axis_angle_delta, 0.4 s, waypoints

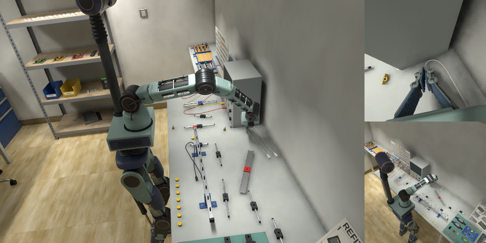R 648 193 39, 7 60 -79, 99 -11 0, 2. Base. Camera 271 -1133 994, -1 84 -55, 99 -5 -10

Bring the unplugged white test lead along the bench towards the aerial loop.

position: 1.5 -2.5 13.2; rotation: -0.81 0.11 -0.57 0.8; gripper: 0.0
base: 0.0 0.0 0.0
